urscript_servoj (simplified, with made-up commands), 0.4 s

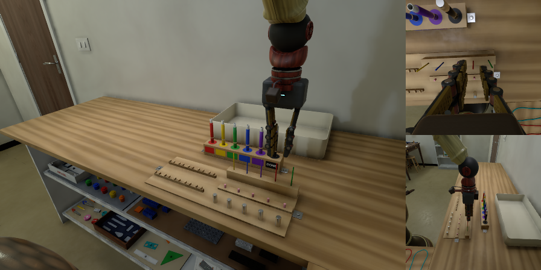R joints 20 40 12 88 0 38 -9, 646 -217 135, 2 0 -100, -19 -98 0, 24. Torso joints 293. Base. Camera 100 -235 436, 83 35 -44, 36 -93 -7
servoj([0.3412, 0.7046, 0.2177, 1.5341, 0.0073, 0.6637, -0.1543])
rq_move(208)
set_torso([0.293])
set_base([0.000, 0.000, 0.0000])

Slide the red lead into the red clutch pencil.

servoj([0.3454, 0.7187, 0.2248, 1.5287, 0.0008, 0.6516, -0.1637])
set_base([0.000, 0.000, -0.0003])
